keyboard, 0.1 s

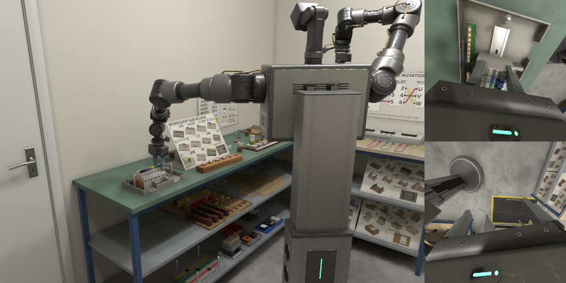R 617 105 1592, 0 100 0, 41 0 91, 110. L -285 559 1610, 0 100 0, 76 0 -65, 44. Base. Camera 635, 0 25 97, 100 1 0

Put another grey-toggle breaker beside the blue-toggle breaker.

L> r1 x10
